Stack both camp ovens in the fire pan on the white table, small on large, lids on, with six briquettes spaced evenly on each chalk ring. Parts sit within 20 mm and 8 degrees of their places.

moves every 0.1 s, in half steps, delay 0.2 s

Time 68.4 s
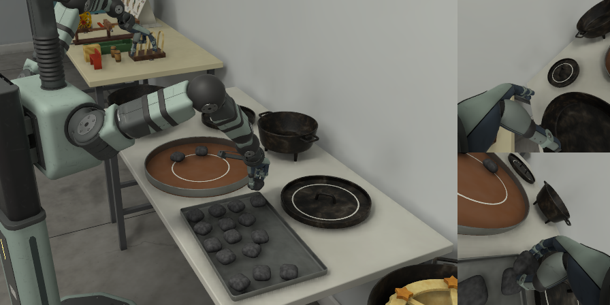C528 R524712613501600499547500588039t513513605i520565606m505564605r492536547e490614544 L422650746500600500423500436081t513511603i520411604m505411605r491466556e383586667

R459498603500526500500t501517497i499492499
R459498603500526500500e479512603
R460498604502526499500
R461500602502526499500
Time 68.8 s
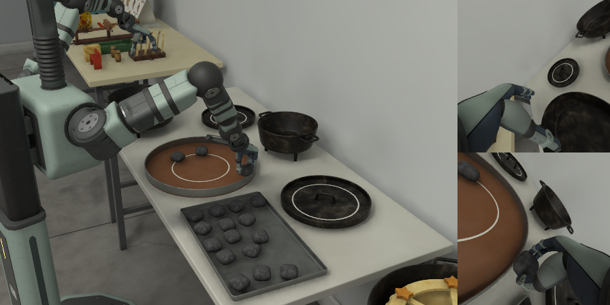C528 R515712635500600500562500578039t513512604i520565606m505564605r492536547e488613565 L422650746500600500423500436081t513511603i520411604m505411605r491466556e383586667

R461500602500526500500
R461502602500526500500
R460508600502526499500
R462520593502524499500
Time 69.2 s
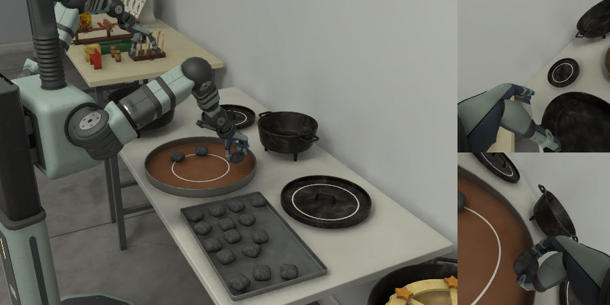C528 R507712657500600500576500565039t513512604i520565606m505564605r492536547e481617586 L422650746500600500423500436081t513511603i520411604m505411605r491466556e383585667

R470536575502518499500
R480546551502512499500
R491546525
R497536508499504498500
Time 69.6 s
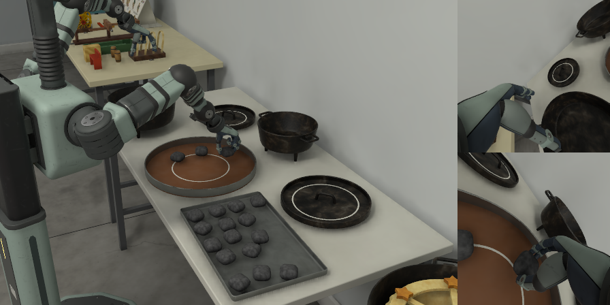C528 R500718676499600500585500553039t513512604i520565606m505564605r492536547e469628605 L421650746500600500423500436081t513511603i520411604m505411605r491466556e383585667

R500520500
R499506498502500499500
Rt500518497m500491498
hold
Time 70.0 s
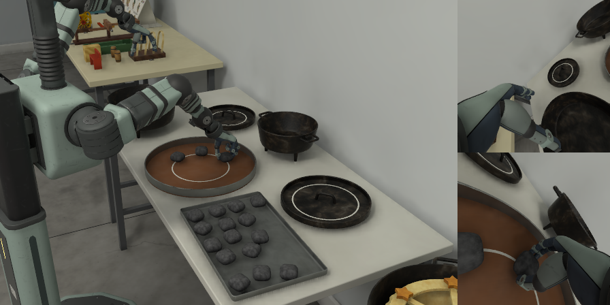C528 R499725678500600500587500550039t513512604i520564606m505564605r492536547e465637610 L421650746500600500423500436081t513511603i520411604m505411605r491466556e383585667

Rt500514498i500494499m500493498
R499500496t500505500i500498500m500498500
Rt501500500i500501500m500501500
Rt500499500
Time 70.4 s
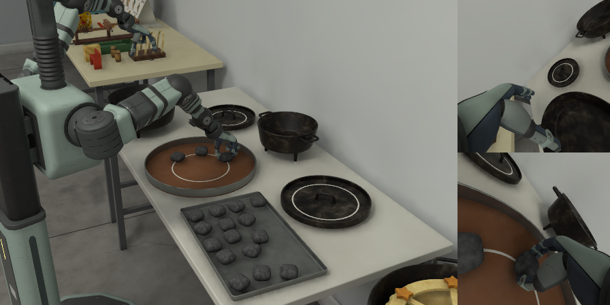C528 R499725678500600501586499550040t512512604i520564606m505564605r492536547e465637610 L421650746500600500423500436081t513511603i520411604m505411605r491466556e383586667

R500498496i500501500m500501500
Rt500499500i500501500m500501500
R500494496t500497500i500503500m500503500
R502470488500496500500t500493500i500507500m500507500r500499502
R507446475500490500500t500491500i500509500m500510500r500499504
R517440452500478500500t500490500i500511500m500511500r500500505
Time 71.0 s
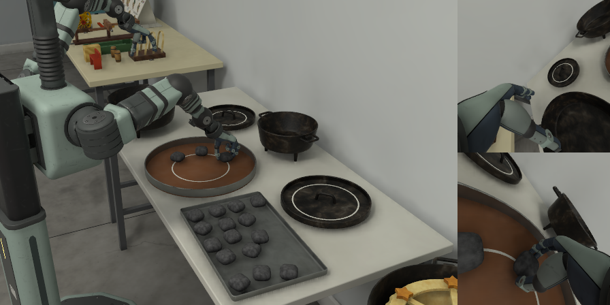C528 R499725678500600501586500551045t512510605i520567606m505567605r492536547e466636609 L421650746500600500423500436081t513511603i520411604m505411605r491466556e383586667

R526452431500468500500t500494500r500499505
R530470419500462500500r500499504
R529486417498462501500r500499503e558468414
R529496417498462501500e554480414
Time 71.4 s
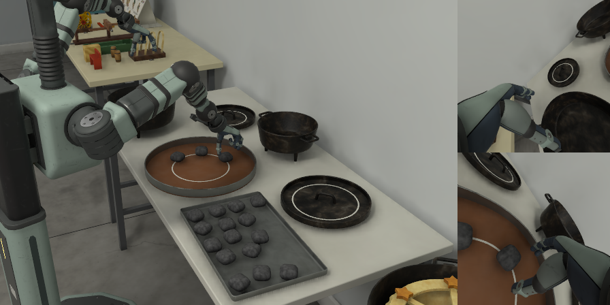C528 R503714670500600501578499563067t512499605i520579606m505578605r492535552e473622599 L421650746500600500423500436081t513511603i520411604m505411605r491466556e383585667

R528500420501460502500r500500501
R527500418501460502500r500500501
R527500418500462500500
R527498418500462500500
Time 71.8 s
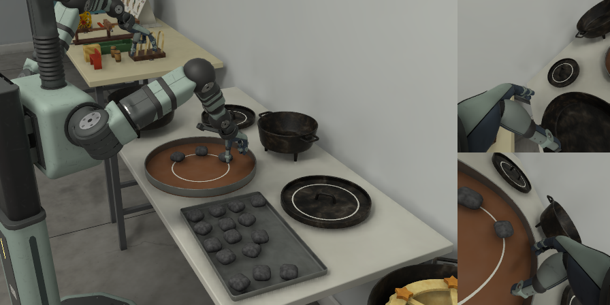C528 R509712653500600500557499582069t512499605i520580606m505579605r492534555e484616581 L422650746500600500423500436081t513511603i520411604m505411605r491466556e383585667

R528500420500460500500
R530498419500460500500
R530500419500462500500
R528498420500462500500
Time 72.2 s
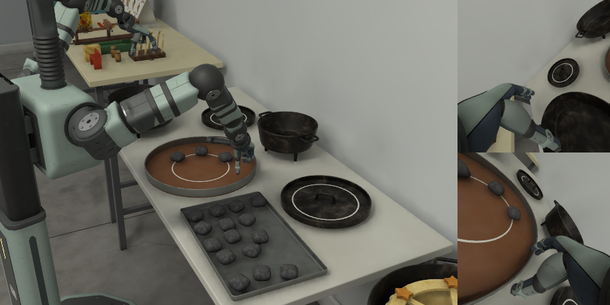C528 R515712636501600501532499595069t512499605i520580606m505579605r492534556e489615564 L421650746500600500423500436081t513511603i520411604m505411605r491466556e383585667

R528500420500460500500
R529502422500462500500
R526506425500464500500
R520512438500470500500
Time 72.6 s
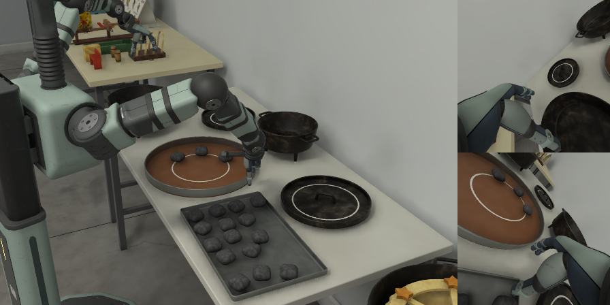C528 R521712619501600501504499600069t512499605i520580606m505579605r492534556e491616552 L422650746500600500423500436081t513511603i520411604m505411605r491466556e383585667

R516516453498478501500
R509512473498488501500
hold
hold
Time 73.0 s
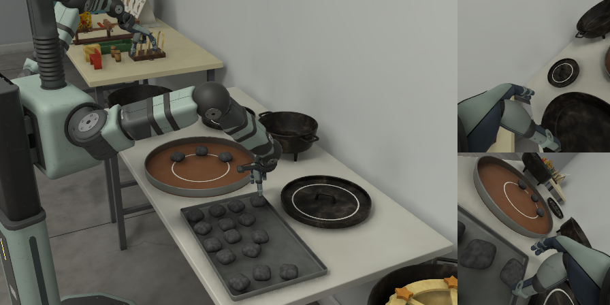C528 R526715606501600501482499598069t512499605i520580606m505579605r492534556e493620547 L422650745500600500423500436081t513511603i520411604m505411605r491466556e383585667

hold
R497512503t500503500i500498500m500497500
R497526503t500506500i500495500m500493500
R497536503t500509500i500492500m500490500
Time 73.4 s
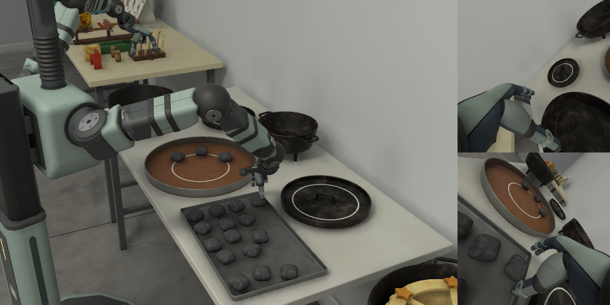C528 R527716605501600501481499598069t512499605i520580606m505579605r492534556e493621547 L422650746500600500423500436081t513511603i520411604m505411605r491466556e383585667

R499534503t500511500i500490500m500489500
R498528501t500511500i500490500m500490500
R497520499t500509500i500491500m500495500
R497510499t500503500i500496500m500496500
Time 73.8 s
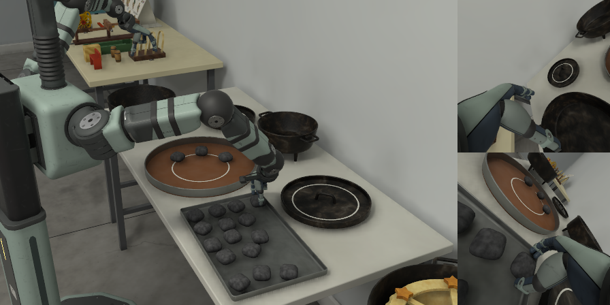C528 R526723606500600501481500598048t512509605i520570606m505568605r492534556e495625549 L422650746500600500423500436081t513511603i520411604m505411605r491466556e383585667

Rt500499500i500499500m500499500
Rt501507499i499497499m500496499r500500499
Rt501516497i499493498m500493498r500500497
Rt502521496i499491498m500491498
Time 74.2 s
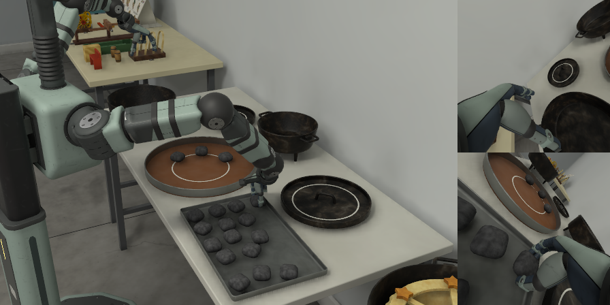C528 R526725606501600501481499598042t512510605i520566606m505565605r492534556e495627550 L421650745500600500423500436081t513511603i520411604m505411605r491466556e383585667

hold
Rt502521496i499490499m500489498r500500498
R497498499r500500498
R494478500500498500500r500500498
R485456506e492470490
